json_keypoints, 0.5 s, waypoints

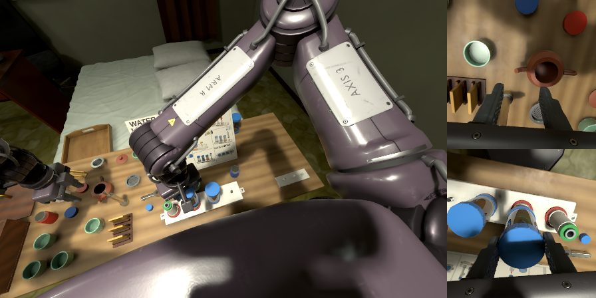R 310 46 974, 0 -1 -100, -26 97 0, 53. L 447 422 931, 0 0 -100, 100 0 0, 44. Base. Camera 122 -19 1483, 51 -17 -84, -31 -95 0
{"right": {"points": [310.2, 46.5, 1093.8, 319.3, 10.8, 973.9, 300.4, 80.8, 973.6]}, "left": {"points": [446.8, 421.6, 1050.7, 478.8, 421.7, 930.7, 414.3, 421.6, 930.8]}, "base": [0.0, 0.0, 0.000]}

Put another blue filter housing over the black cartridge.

{"right": {"points": [309.6, 46.0, 1048.5, 318.0, 12.7, 928.6, 300.6, 78.5, 928.4]}, "left": {"points": [446.9, 421.3, 1050.6, 478.6, 421.3, 930.4, 414.2, 421.2, 930.7]}, "base": [-0.7, 0.3, 0.000]}
